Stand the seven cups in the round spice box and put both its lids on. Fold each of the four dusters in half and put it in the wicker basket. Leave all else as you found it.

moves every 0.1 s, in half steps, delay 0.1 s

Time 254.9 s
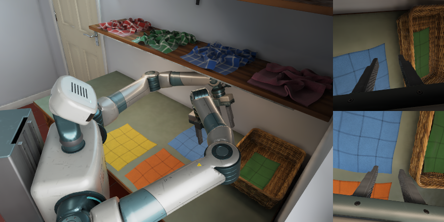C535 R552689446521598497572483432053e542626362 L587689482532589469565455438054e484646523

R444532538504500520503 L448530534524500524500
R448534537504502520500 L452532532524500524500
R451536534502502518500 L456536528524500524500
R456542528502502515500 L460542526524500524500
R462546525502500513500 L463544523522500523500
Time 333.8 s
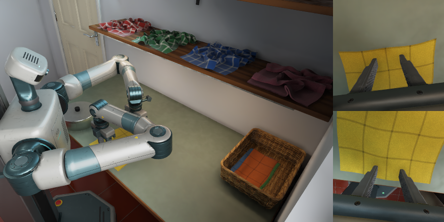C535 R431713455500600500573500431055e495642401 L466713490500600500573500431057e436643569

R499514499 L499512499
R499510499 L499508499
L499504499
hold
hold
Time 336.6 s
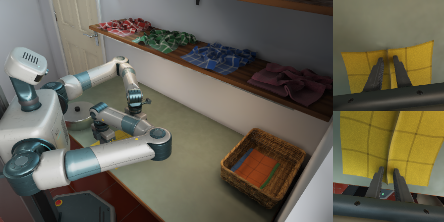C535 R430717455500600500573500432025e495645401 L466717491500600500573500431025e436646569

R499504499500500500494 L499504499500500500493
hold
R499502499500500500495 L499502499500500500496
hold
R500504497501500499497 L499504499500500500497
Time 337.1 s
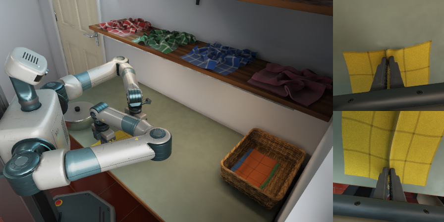C535 R430717455500600500573500431006e495645401 L466717491500600500573500431007e436646569

hold
L500504497500500500497
R500504497500500500500
R500504497500500500497
hold
L499502499
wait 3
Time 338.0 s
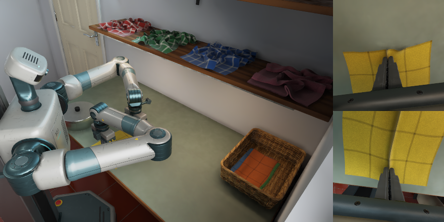C535 R430717455500600500573500431002e495645401 L466717491500600500573500431002e436646569

R500492497 L500494497
R500482497 L500482497
R500466497 L500466497
R497452497 L499450499500502500500
R497444497 L499442499
R499442499499500499500 L499440499
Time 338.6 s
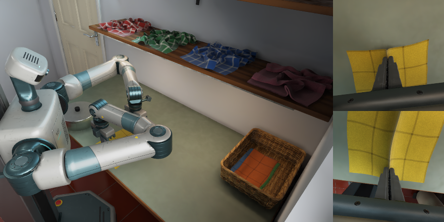C535 R431713455500600500573500431002e495642401 L466713490500600500573500431002e436643569

R499442499500500497500 L500442497494500495500
R500442500501500496500 L501442499487500488500
R501444501503500494500 L500446500481500480500
R503446503504500493500 L503446503478500477500
R506450505505500491500 L504450504476500476500
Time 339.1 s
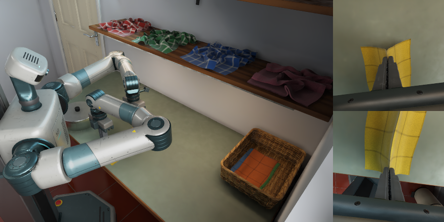C535 R431700455502600501573499431002e494632401 L466700491506600494572491431002e430638573

R509454505505500488500 L509452505475500474500
R515456508505500488500 L515456511476500473500
R519460512505500488500 L519458515476500473500
R526466516505500488500 L525464517478500477500
R531472520505500488500 L529472521479500478500
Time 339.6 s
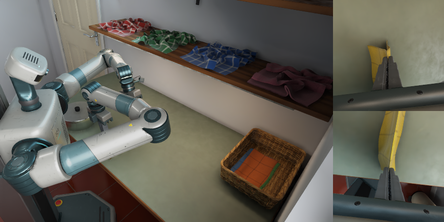C535 R434690458511599505572496431002e492623401 L469690493526593475567463436002e414639583

R535478524504498490500 L537478525482500481500
R540480531504498490500 L541482532485500484500
R546484536502500491500 L547484534486500485500
R552486538504500493500e500492494 L550486537486500485500e455512514
R552488538504500493500 L552488541488498484500
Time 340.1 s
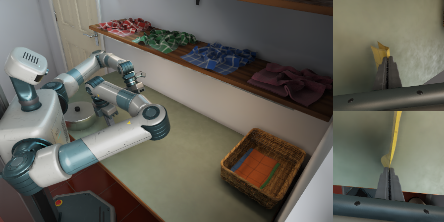C535 R442685464517598507572492431002e491620401 L478686500537585463562448441002e400644588

R552490538504500493500 L552488541489498485500
R549492539 L547490540492498488500
R547492537501500496500 L549490539
R546492536 L547492537497498494500
R546492536500498497500 L547492537497498494500
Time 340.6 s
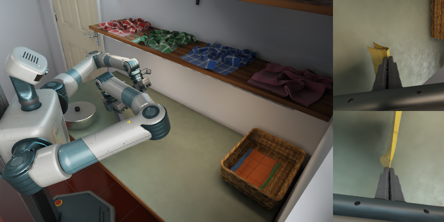C535 R453684472521597508572491431002e491619400 L487684508544579458557439445002e394646590

R547494537500498497500 L546492539497498494500
R546494539500500497500 L546492539497498494500
R546494539500500497500 L547494537497498494500
R546494536501500496500 L549494536498500493500
R546496536 L549494536498500493500
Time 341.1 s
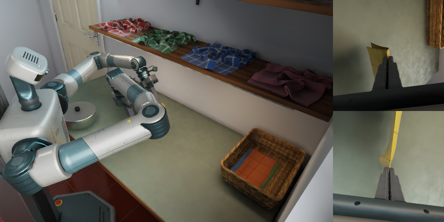C535 R464682482522597508572489432002e491620402 L499683517547577456556436448002e395647590

R546496536500500497500 L549492536
R546496536500500497500 L547494537498498496500
R549496536498500496500 L547494537e522500496
R550496534 L549496536498498496500e525500493
R548494533 L550494534e531498493
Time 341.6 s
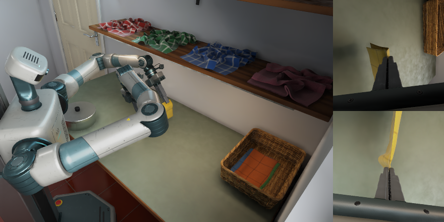C535 R475682490524597507572487432002e490621406 L509682525549574455554433449002e399648589

R548494533500500497500 L550494531500498497500
R548496533 L550494531
R550496531498500496500 L550494531
R548496530 L550494531501498496500
R544496529 L547494529
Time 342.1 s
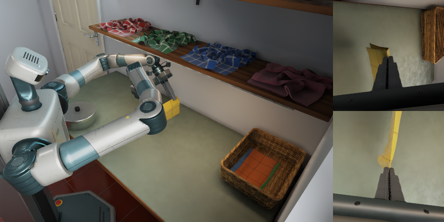C535 R486681497526596506572485432002e488621410 L520681533550574455553432449002e405648586

R538496524 L541496523
R529496518 L531496517501498499500
R519498512499500499500 L522496512
R509498505
L504496501
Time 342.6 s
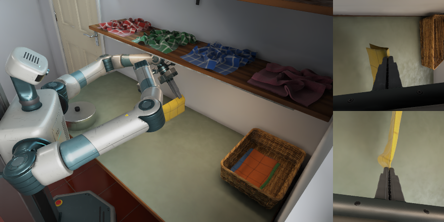C535 R493681502526596506572485432002e487622414 L528681537552573456553432449002e411649584

hold
hold
hold
hold
B501498500
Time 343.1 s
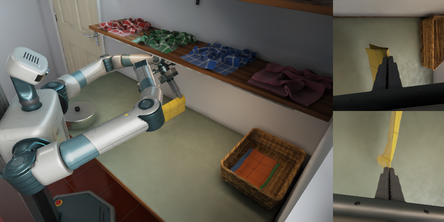C535 R493681502527596505571484432002e486622414 L528681538552573456553432449002e412649584

B506492500
B513483500
L503498494500500500500 B520472500
B527463500
B532456500
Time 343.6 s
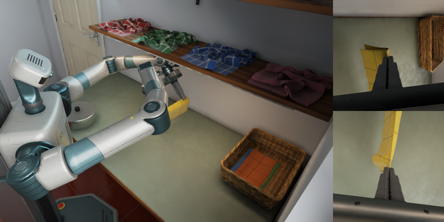C535 R501681495527596505571484432002e492622409 L536681531552573455553432450002e418649578

B536452500
R497498500 B538449499
L497498500 B539447499
B538447500
B537449500
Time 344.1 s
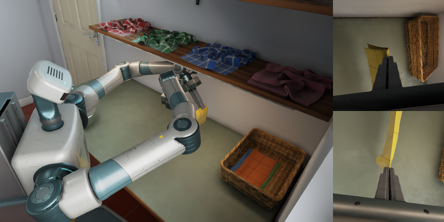C535 R526681473526596505571484432002e516622387 L561681508552573455553432449002e442649557

B534453499
B529460499
B524468500
R494496500 B518476500
B510485500
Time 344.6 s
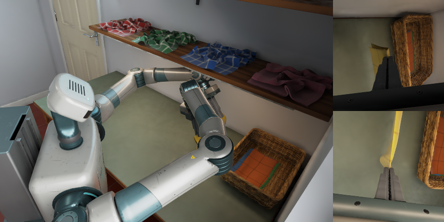C535 R546681454526596505571484432002e537622368 L581681490552573456553432449002e463649538

hold
hold
hold
hold
hold
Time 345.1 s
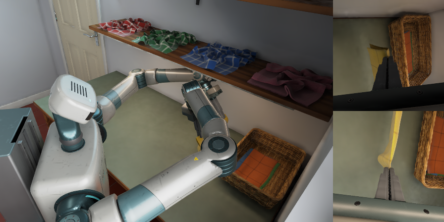C535 R547681453527596505571484432002e540622365 L582681488552573455553431450002e466649534

hold
hold
hold
hold
hold
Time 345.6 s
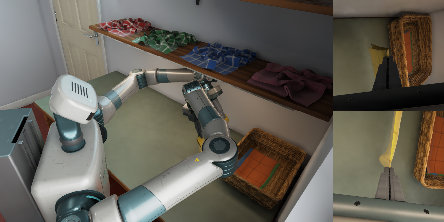C535 R548681452527596505571484432002e540622364 L583681488552573455553432449002e466649534

hold
hold
hold
hold
hold
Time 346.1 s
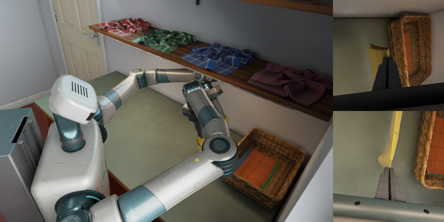C535 R548681452527596505571484432002e540622364 L583681488552573455553432449002e466649534

hold
R507496493499500499500 L507496493
R518496486497500497500 L516494488501498499500
R533494478497500494500 L532492480
R543494474495500493500 L543492477
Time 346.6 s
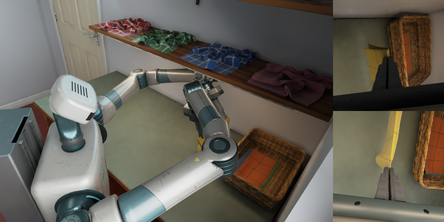C535 R550681451527596504571483432002e541622364 L585681487552573456553432449002e467649534

R551492468494500492500 L551492470501498499500
R553492465494498492500 L554492468
R555492460492498490500 L553492462
R553494459492498490500 L552492461503496497500
R553496456491500489500 L550494456
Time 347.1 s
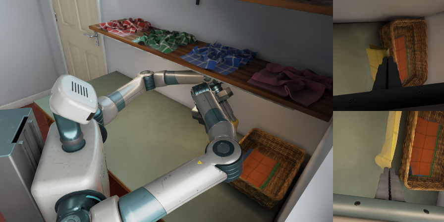C535 R560680445532595501571477433002e542620360 L594680481552573456553432449002e478648528

R552496455489500488500 L550494456
R550496454488500486500 L549496455500498497500
R549496452487500488500e503498494 L550496454500498497500e550494462
R549496452487500488500e504496487 L549496455501498496500
R549496452488500486500e505498486 L550494454
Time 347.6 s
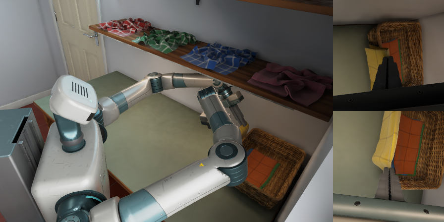C535 R572679435541591492568464436002e543619355 L607680471554573458553432450002e488647521

R550496451488500486500 L547494454503496497500
R547496451489502488500 L547496451
R547496451487502491500 L546496452
R546496452485504492500 L547498451500498497500
R547496451485504492500 L547498454
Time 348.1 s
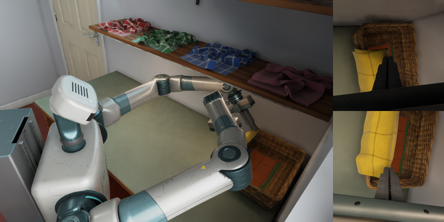C535 R583679426548586484564453439002e545618351 L617679462556573460553431450002e498645513

R547498451487504494500 L547498451
R547498451487504494500 L546498452501498496500
R547498451486504495500 L547498451
R546498452486504495500 L546498452
R546498452486506495500 L546498452
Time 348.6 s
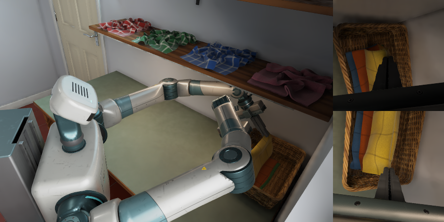C535 R593679416551583475561445442002e545617349 L627679453557572460552431450002e507645503

R546500452486506495500 L547498451500498497500
R547500451484508497500 L547498451
R547500451483508498500 L547500451501498496500
R546500452483508498500 L546500452501498496500e540494429
R544502451484508497500 L546502452
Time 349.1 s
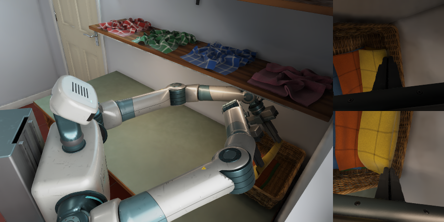C535 R604680406551577462556437447002e545618350 L639680442559571460552430451002e516645490

R543504452487508496500 L544502454498498496500
R540504455490506496500 L542504457
R535508461491502498500 L534508463
R527510470494502497500 L525510472
R517508478 L517508481500498497500
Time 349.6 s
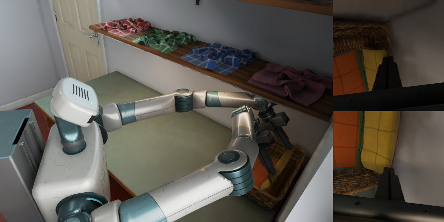C535 R613681397550573454553432450002e546622350 L647681434560570460551429452002e523645475

R508504488 L508504488
R503500494499500499500
hold
hold
hold
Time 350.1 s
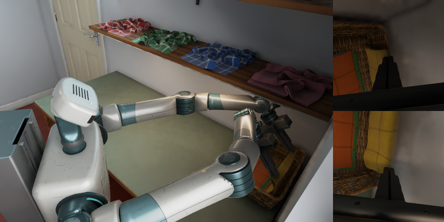C535 R616682395550572452552430451002e546623350 L650682431561569461550428452002e525646471

L496496499500502500500
hold
hold
hold
hold
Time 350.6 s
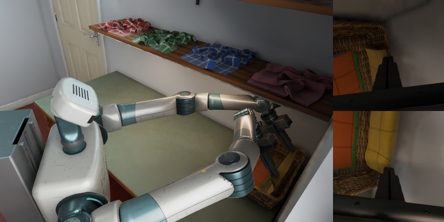C535 R616682395550572452552430451002e546623350 L650682431560569460550428452002e525646471

hold
hold
L497498497
hold
hold
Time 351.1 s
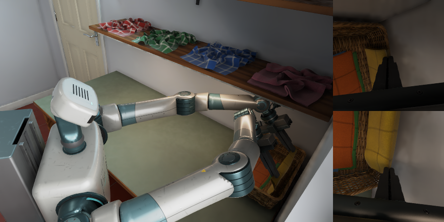C535 R616682395550572452552430451002e546623350 L650682431560569460550428452002e525645471

hold
hold
hold
hold
R496500499 L494500500
